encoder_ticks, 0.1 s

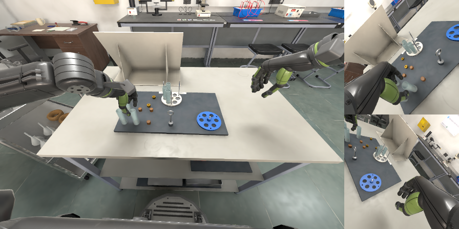R joints 85 69 -52 113 93 -86 14, 437 -278 1029, 0 0 -100, 86 51 0, 16, tips 15 31 124, 22 62 125, 4 62 125, -13 62 121, -28 65 109. L joints 103 59 -86 131 73 -78 62, 416 169 951, 0 0 -100, -97 23 0, 20, tips 15 -22 124, 15 -71 126, 6 -44 74, -10 -40 66, -21 -39 59. Torso joints 307. Base. Head 2 48. Camera 100 3 1274, 67 3 -74, 4 -100 0
3016,2832,1462,3329,3104,1074,2204,16,15,31,124,22,62,125,4,62,125,-13,62,121,-28,65,109,3220,2720,1067,3542,2877,1159,2750,20,15,-22,124,15,-71,126,6,-44,74,-10,-40,66,-21,-39,59,307,0,0,2048,2075,2594

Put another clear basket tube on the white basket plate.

3016,2833,1462,3329,3104,1074,2204,16,15,30,124,22,62,125,4,63,125,-13,62,121,-28,65,109,3201,2722,1058,3550,2852,1169,2759,14,15,-26,124,15,-65,126,6,-44,74,-10,-40,66,-21,-40,59,307,0,0,2048,2074,2594
